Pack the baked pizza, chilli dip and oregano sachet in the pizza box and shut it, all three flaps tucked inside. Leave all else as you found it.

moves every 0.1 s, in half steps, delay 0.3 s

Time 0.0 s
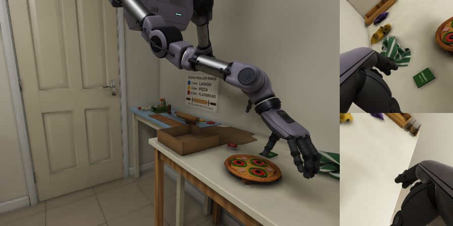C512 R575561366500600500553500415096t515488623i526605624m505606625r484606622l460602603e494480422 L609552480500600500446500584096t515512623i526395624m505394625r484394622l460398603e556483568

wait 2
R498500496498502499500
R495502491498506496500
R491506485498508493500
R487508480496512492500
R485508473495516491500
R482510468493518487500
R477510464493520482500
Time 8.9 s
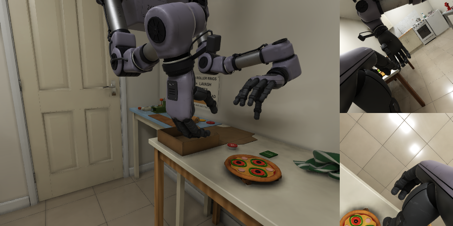C512 R521532360567554551458584467041t515519624i523575625m505575625r487575622l466576609e461497417 L557531390463588471570547554096t515512623i526395624m505394625r484394622l460398603e544495476

B504457572
B505454577
B505453579
B506450583
B506448586
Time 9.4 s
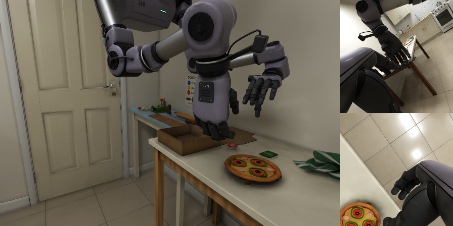C512 R536532359551554567467584457041t515519624i523575625m505575625r487575622l466576609e465497398 L564531397471588463554547570096t515512623i526395624m505394625r484394622l460398603e529495477

B506447587
B506448586
R500500500500500500500 B507447589
B507448588
B506449585
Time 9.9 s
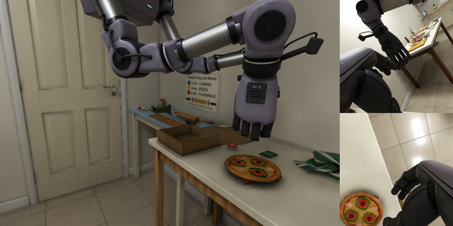C512 R553532362531554578480584450041t515519624i523575625m505575625r487575622l466576609e472497383 L569531406482588456533547582096t515512623i526395624m505394625r484394622l460398603e516495474

B505452580
L500500500 B505454576
B505456574
B504460567
R500500502 B503463561
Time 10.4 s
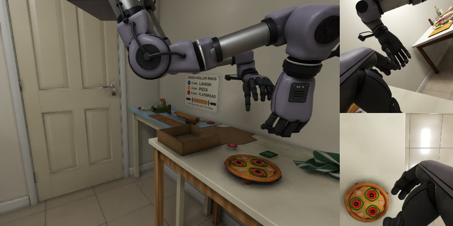C512 R571532372504554584498584446041t515519624i523575625m505575625r487575622l466576609e490497364 L572531419498588453504547588096t515512623i526395624m505394625r484394622l460398603e498495465

B503467554
B502471548
B502476539
B501481532
B501486523
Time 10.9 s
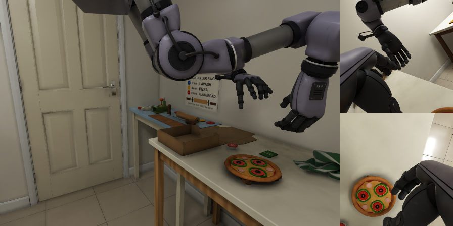C512 R580532380488554583508584446041t515519624i523575625m505575625r487575622l466576609e501497357 L572531427507588453487547587096t515512623i526395624m505394625r484394622l460398603e490495458

B500491515
B500496507
hold
hold
hold
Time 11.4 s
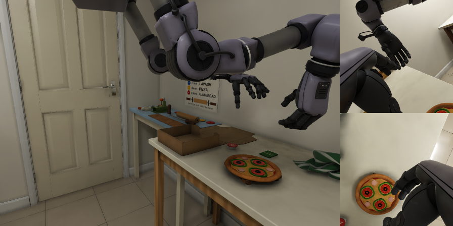C512 R584532385480554582513584448041t515519624i523575625m505575625r487575622l466576609e508497354 L571531430511588454479547586096t515512623i526395624m505394625r484394622l460398603e487495453

hold
R500504500 L500504500
R500514500e500514500 L500514500e500514500
R500528500e500530500 L500528500e500530500
R498542499e500542500 L500544500e500542500
R500552500e498544499 L500552500e500542500
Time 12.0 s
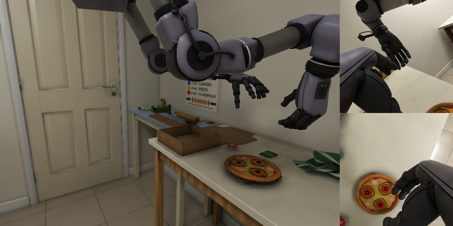C512 R584533385480554582513584448041t515519624i523575625m505575625r487575622l466576609e508498354 L571531431511588454479547586096t515512623i526395624m505394625r484394622l460398603e487496453

R500554500e498544499 L500552500e499544502
R500546500e500544500 L500546500e500544500
R500544500e500544500 L500544500e500544500
R500542500e500544500 L500542500e500544500
R500544500e500544500 L500544500e500544500
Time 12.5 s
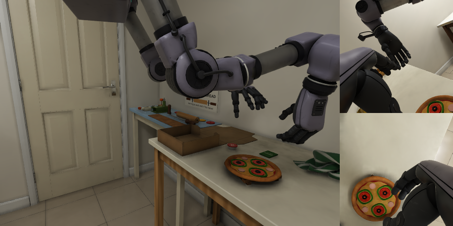C512 R584545385480554582513584448041t515519624i523575625m505575625r487575622l466576609e508509354 L571543431511588454479547586096t515512623i526395624m505394625r484394622l460398603e487507453

R500544500e500544500 L500544500e500544500
R500542500e500542500 L500542500e500542500
R500540500e500542500 L500540500e500542500
R500534500e502542501 L500534500e498544499
R500520500e502534501 L500520500e498536499
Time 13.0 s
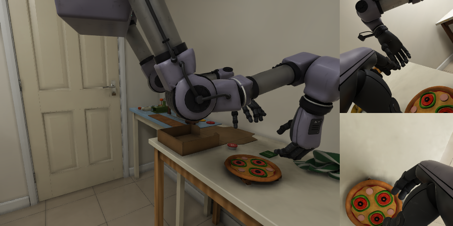C512 R584555385480554582513584448041t515519624i523575625m505575625r487575622l466576609e508518354 L571554431511588454479547586096t515512623i526395624m505394625r484394622l460398603e487516453

hold
hold
hold
hold
hold
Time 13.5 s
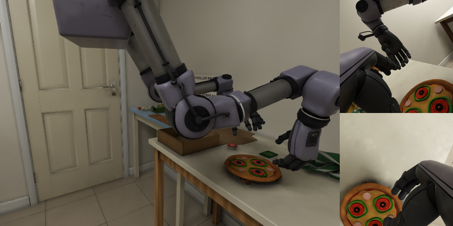C512 R584561385480554582513584448041t515519624i523575625m505575625r487575622l466576609e508527354 L571560431511588454479547586096t515512623i526395624m505394625r484394622l460398603e487525453

R500538506 L501532498
R500574511 L503562497
R498588512 L501574496500498500500
R500578511 L503564499
R501566509 L501556498
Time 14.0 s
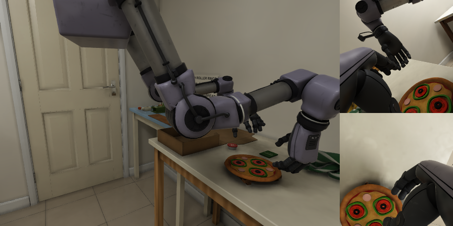C512 R584569386480554582513584448041t515519624i523575625m505575625r487575622l466576609e507527355 L571567430511588454479547586096t515512623i526395624m505394625r484394622l460398603e488524454

R500556506 L501550498
R500544506 L501540496
R500534506498500499500 L501532496
R497520514 L502518494
R495508520 L503508492
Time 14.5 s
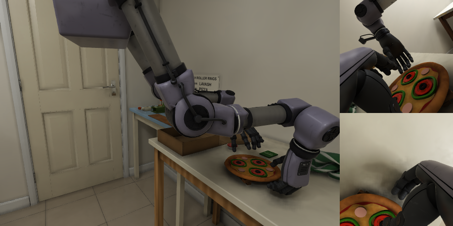C512 R584584388480554582513584448041t515519624i523575625m505575625r487575622l466576609e508527356 L571580429512588454478547585096t515512623i526395624m505394625r484394622l460398603e490522455

R491504525 L501504490
R491504525502500501500m500504500 L501502490
R492504523m500504501 L502500488
R492502518m500505501 L505500487
R492502516m500506501 L503500486
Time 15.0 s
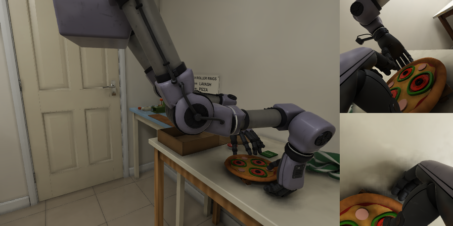C512 R583587392480555581514584447040t515519624i523575625m505572625r487575622l466576609e508526359 L572584427512588454478547586096t515512623i526395624m505394625r484394622l460398603e493521455

R493504514m500506501 L502500488
L501500492
Rm500506502
Rm500507502 Lt500498501
hold
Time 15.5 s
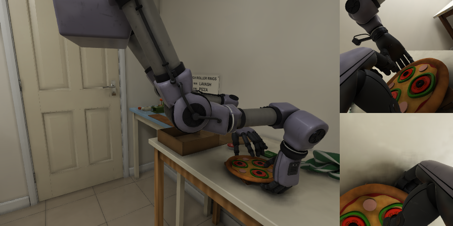C512 R583587395480555581514584447040t515519624i523575625m505573625r487575622l466576609e507526362 L573583424512588454478547586096t515513623i526395624m505394625r484394622l460398603e494520453

hold
Rm500507501
hold
Rm500508501 L497500503
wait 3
Rt500503500i500497500m500499500r500496500l501497500 Lt501500500
Rt500504500i500496500m500496500r500495500l501495500 Lt500501500
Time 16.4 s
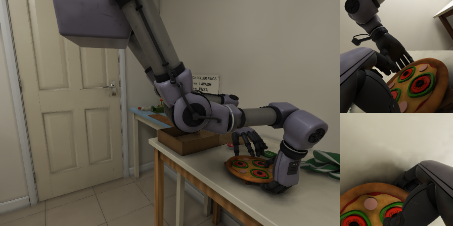C512 R583587395480555581514583447041t515519624i523575625m505574625r487575622l466576609e507526362 L573583424512588454478547586096t515512623i526395624m505394625r484394622l460398603e493521453

Rt500504500i500495500m500496500r500498500
Rt500503500i500496500m500502500r500501500l501495500
Rt500503500i500496500l501495500 Lt500499500
Rt500503500i500496500l500501500 Lt500498501
Rt500503500i500495500l500501500
Rt500503500i500501500 Lt500497501
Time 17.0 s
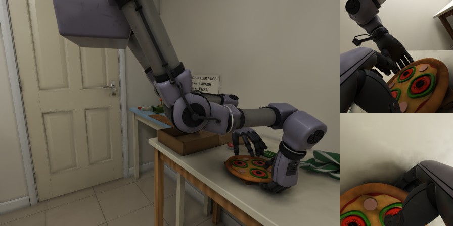C512 R582588396480554581514584448031t515524624i522570625m505570624r487574622l467571609e507526362 L573583424512588454478547586096t515514622i526395624m505394625r484394622l460398603e493521453

Rt500503500i500501500
Rt500503500i500501500
Rt500503500i500499500m500503501 Lt500497501
Rt500503500
Rt500503500
hold
Rt500502501
Rt500502501
Rt500503500 Lt501497500
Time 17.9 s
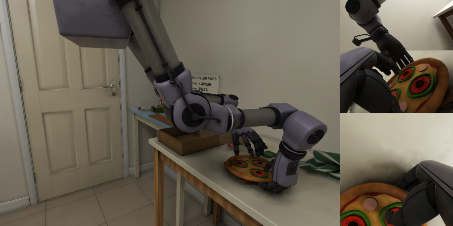C512 R582588396480554582514584448024t515531624i522570626m505570624r487574622l467572609e507526362 L573583424512588455478547586096t515513623i526395624m505394625r484394622l460398603e493521453

Rt500505500 Lt501498500
Rt500505500 Lt501499500
Rt500504500 Lt500501500
Rt500505500 Lt500503499
Rt500505500
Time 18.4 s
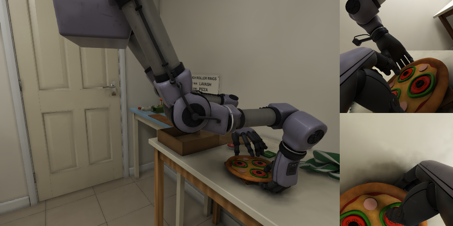C512 R582588396480554582514584448019t515536625i522570626m505570624r487574622l467572609e507526362 L573583424512588455478547586096t515512622i526395624m505394625r484394622l460398603e493521453

Rt500502500i500498500m500502501r500499500
Rt500504498i500496499m500500501 Lt500499501
Rt501508496i499493498m500499500r500498500 Lt500498502
Rt501511495i499492498m500498499
Rr500498499l500499500 Lt500498501
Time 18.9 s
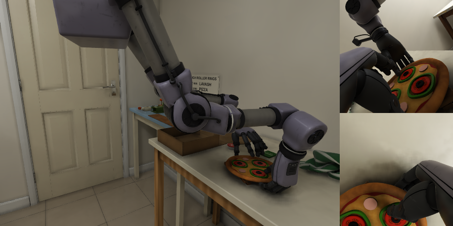C512 R582588396480554582514584448016t515539625i523570626m505570625r487574622l467572609e507526362 L573583424512588454478547586096t515515621i526395624m505394625r484394622l460398603e493521453

Rt501509497r500498499
hold
Rm500499500l500498500
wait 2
Lt499498501
hold
L499498504
L499496510
L497490516
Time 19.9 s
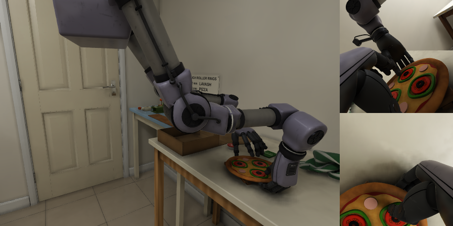C512 R582588396480554582514584448011t515542623i522568625m505569624r487571621l467572609e507526362 L573583424512588454478547586096t515512623i526395624m505394625r484394622l460398603e493521453

L496484518t501500500
L495474515t501501500
L495460513
Rt501507498 L497446514t500501500
L498440512
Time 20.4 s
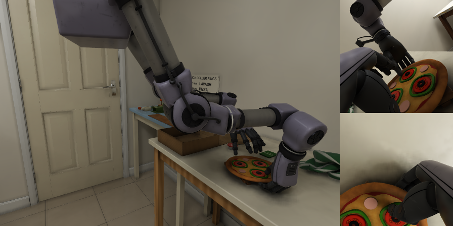C512 R582588396480554582514584448011t515542623i522567625m505569624r487571621l467572609e507526362 L572580428512588455478547586096t515511623i526395624m505394625r484394622l460398603e491522454

L498432512
L496432511
R500498500508500503500 L492446518499498502500
R501496498521500505500 L486470529500492506500
R501494496531500509500 L479492537499488508500
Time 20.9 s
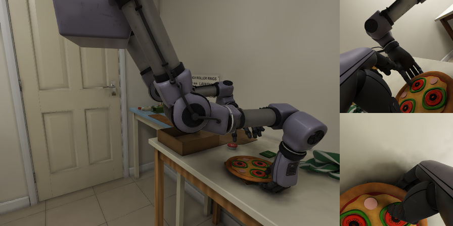C512 R582588396480554582514584448011t515542624i522567625m505569624r487571621l467572610e507526362 L571564431512588455478547586096t515512623i526395624m505394625r484394622l460398603e487525454

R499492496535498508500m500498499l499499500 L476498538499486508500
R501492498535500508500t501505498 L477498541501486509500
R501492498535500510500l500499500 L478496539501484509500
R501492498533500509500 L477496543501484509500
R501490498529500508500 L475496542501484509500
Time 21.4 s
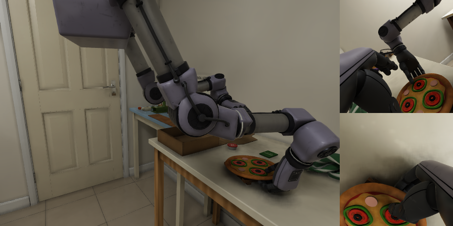C512 R582586396477530592508595471009t515543623i522567625m505568624r487571621l467571609e510526353 L566560440511589456467545583096t515512623i526395624m505394625r484394622l460398603e480528459

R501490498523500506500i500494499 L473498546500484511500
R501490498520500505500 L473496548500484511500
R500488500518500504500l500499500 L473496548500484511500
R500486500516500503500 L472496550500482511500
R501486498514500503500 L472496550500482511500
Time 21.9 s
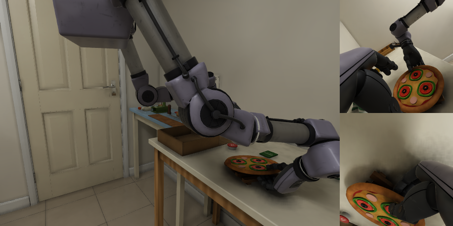C512 R582582396476506597502600494009t515543623i522567625m505568624r487571621l467570609e515524347 L560559451509591459451541577096t515512623i526395624m505394625r484394622l460398603e470530467

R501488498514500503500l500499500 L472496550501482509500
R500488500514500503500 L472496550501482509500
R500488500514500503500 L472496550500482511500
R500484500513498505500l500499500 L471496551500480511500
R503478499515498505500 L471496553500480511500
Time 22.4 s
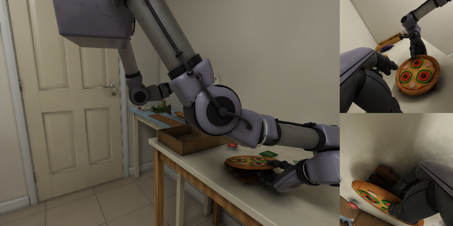C512 R582579396476493597499600507010t515542624i522567625m505568624r487571621l467569609e517522344 L553558464508592461436535569096t515512623i526395624m505394625r484394622l460398603e459531478

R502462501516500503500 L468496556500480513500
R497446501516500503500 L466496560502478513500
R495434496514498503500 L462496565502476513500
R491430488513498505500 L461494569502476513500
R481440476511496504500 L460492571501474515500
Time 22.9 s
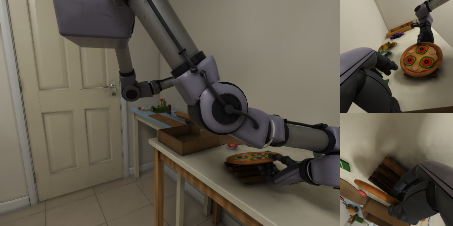C512 R582572396476481595496598518012t515541624i522567625m505569624r487571621l468568609e519521342 L546557477505592462423528557096t515512623i526395624m505394625r484394622l460398603e450528489

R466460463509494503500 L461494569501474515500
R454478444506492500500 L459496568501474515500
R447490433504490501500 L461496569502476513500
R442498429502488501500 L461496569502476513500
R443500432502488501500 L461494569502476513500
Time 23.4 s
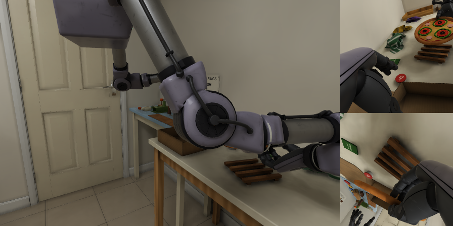C512 R575557388473473592493596526012t515541624i522567625m505569624r487571621l468568609e509525331 L534555497501594465408515537096t515512623i526395624m505394625r484394622l460398603e433514509

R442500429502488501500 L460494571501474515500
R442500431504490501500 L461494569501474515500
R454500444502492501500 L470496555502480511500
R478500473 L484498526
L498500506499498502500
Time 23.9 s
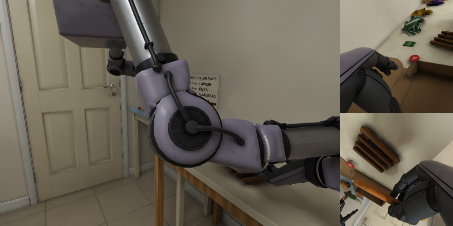C512 R561557372465473590490596525012t515540624i522567625m505569624r487571621l468568609e501525317 L525554513498594465402504517096t515512623i526395624m505394625r484394622l460398603e424497522

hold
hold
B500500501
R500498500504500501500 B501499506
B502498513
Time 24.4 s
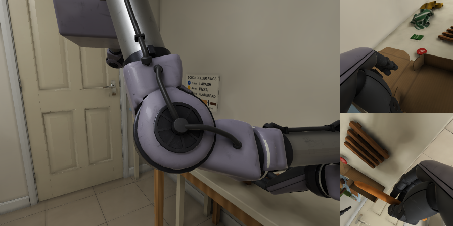C512 R557557367463473589490596525012t515540624i522567625m505569624r487571621l468568609e497524311 L522553518496594465401500511096t515512623i526395624m505394625r484394622l460398603e422487527

B503498520
B504497526
B505496533
B506495539
B507494546
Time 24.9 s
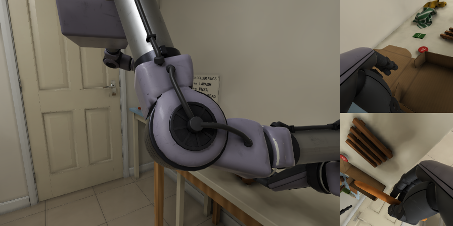C512 R559557371459472587488596526012t515540624i522567625m505569624r487571621l468568609e500524312 L518553521498594465400500507096t515512623i526395624m505394625r484394622l460398603e419487526

B508493551
B509492558
R502500501500500500500 B509492563
B510492567
B511492570
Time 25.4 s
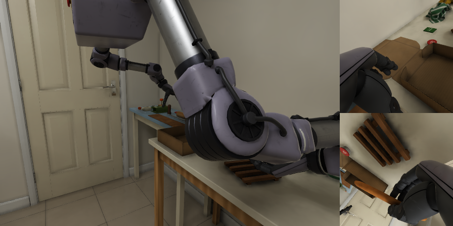C512 R567557389444472578484596523012t515540624i522567625m505569624r487571621l468568609e521524321 L500553529504594465401500489096t515512623i526395624m505394625r484394622l460398603e400487516

R500498500 B512491575
B512490580
B512489582
B513489584
B514490586
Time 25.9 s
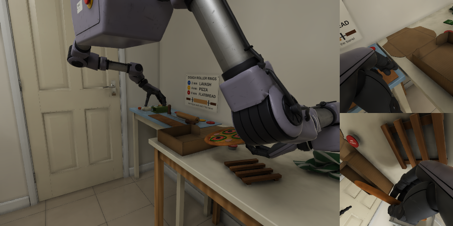C512 R572557417426472561479596518012t515540624i522567625m505569624r487571621l468568609e545524340 L471553535513594468407500463096t515512623i526395624m505394625r484394622l460398603e378487496

B514490589
B514489588
B514489591
B514489589
B513489589
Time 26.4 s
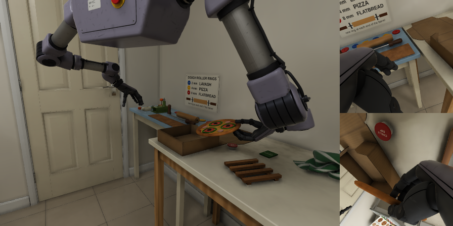C512 R568557451410472535474596511012t515540624i522567625m505569624r487571621l468568609e566524369 L435553532522594473423500436096t515512623i526395624m505394625r484394622l460398603e359487467

B513489587
B513490585
B513490582
B513490581
B512490577
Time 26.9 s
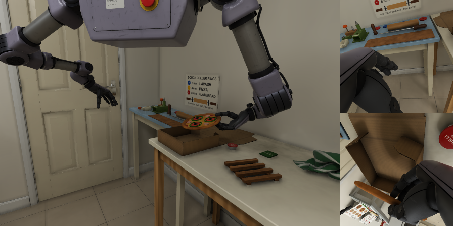C512 R556557479404472508472596503012t515540624i522567625m505569624r487571621l468568609e576524397 L405553519529594481444500417096t515512623i526395624m505394625r484394622l460398603e351487438

B511491573
B510492569
B510492564
B509492559
B508493554
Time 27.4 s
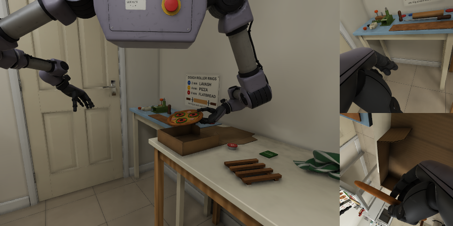C512 R534557505406472479473596494012t515540624i522567625m505569624r487571621l468568609e578524436 L379553498533594490472500404096t515512623i526395624m505394625r484394622l460398603e352487401

B507494548
B507495542
B506495537
B504496529
B503497522
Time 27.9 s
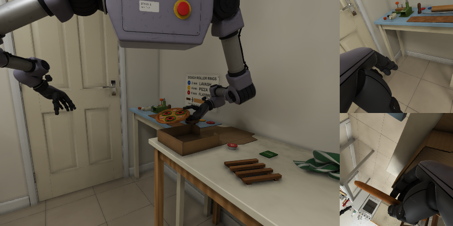C512 R517557516412472462474596489012t515540624i522567625m505569624r487571621l468568610e574524457 L366553480535594497490500400096t515512623i526395624m505394625r484394622l460398603e358487380

B502498516
B501499509
hold
hold
hold
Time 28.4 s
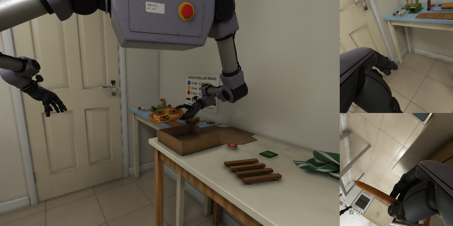C512 R510557520415472455475596487012t515540624i522567625m505569624r487571621l468568609e571524465 L362553473535594499498500400096t515512623i526395624m505394625r484394622l460398603e361487372

hold
R522468486499496502500
R545440468499492502500
R572450451500486500500
R584480445499484502500
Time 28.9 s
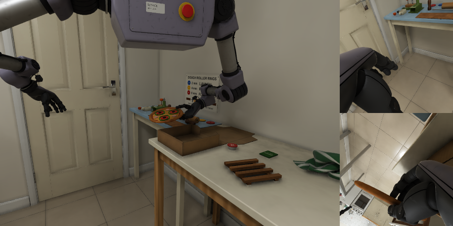C512 R511555519415472455475596487013t515540624i522567625m505570624r487571621l468568609e573523465 L362553473535594499497500400096t515512623i526395624m505394625r484394622l460398603e361487373

R584500443499482502500
R580512444499484502500
R567540453499486502500
R545564468500490500500
R519570482501494498500
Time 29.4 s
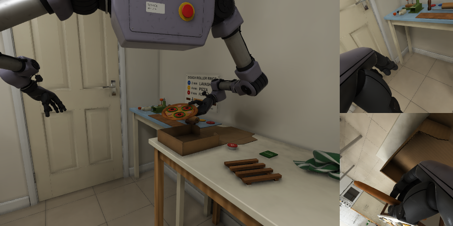C512 R531550505422473444477596485013t515540624i522566625m505570624r487571621l468568609e592513458 L362553473535594499498500400096t515512623i526395624m505394625r484394622l460398603e361487373

R503562493502498496500
R499558497504498495500
R498556499505500494500
R496554498505500494500
R496552498506500492500
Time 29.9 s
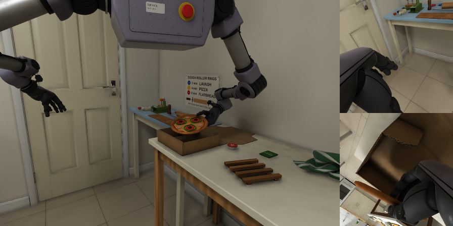C512 R537566500424476440480597485013t515540624i522567625m505570624r487571621l468568609e585518458 L362553473535594499497500400096t515512623i526395624m505394625r484394622l460398603e361487373

R496544498509500489500
R496536498514500484500
R496528498516500479500
R497520497518500475500
R497514497520500474500m500497499l500499500
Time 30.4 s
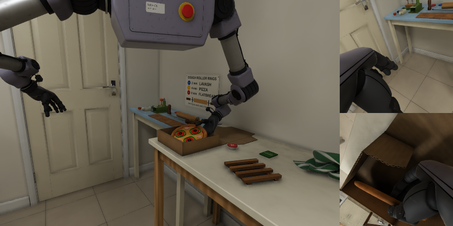C512 R537579500422488438490599493012t515541624i522566625m505569624r487571621l468568609e579522457 L362553473535594499497500400096t515512623i526395624m505394625r484394622l460398603e361487373

R497510497521500472500
R497510497521502472500
R497508497523502473500i500494498l500499500
R497508497522500475500
R497508497520500474500l500499500
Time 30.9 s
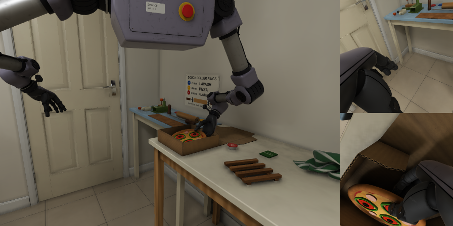C512 R536584499423518439514598511008t516543623i522566625m505566624r487571621l468567610e581523448 L362553473535594499497500400096t515512623i526395624m505394625r484394622l460398603e361487373

R495506496520500474500l500499500
R495506496521500472500t500504499i500496499
R495504498519500478500t500501500i500498500m500499500l500499500
R495504498514502482500t500499500i500499500m500499500l500500499
R496502498509502489500t500499500i500500499m500499500r500501500l500501500
